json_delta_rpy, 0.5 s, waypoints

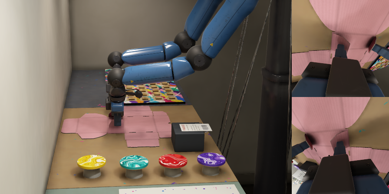R 564 -113 42, 1 34 -94, -3 -94 -34, 0. L 569 50 41, -2 -34 -94, -4 -94 34, 0. Base. Camera 652 1876 717, -10 -95 -30, -99 11 0

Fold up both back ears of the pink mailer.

{"right": {"position": {"x": 0.8, "y": 18.4, "z": -20.9}, "rotation": {"roll": 0.0, "pitch": -0.1, "yaw": -0.1}}, "left": {"position": {"x": -0.5, "y": -17.9, "z": -20.8}, "rotation": {"roll": -0.1, "pitch": -0.1, "yaw": 0.0}, "grip": 0.01}, "base": {"forward": -0.5, "left": 0.2, "turn_left": 0.0}}
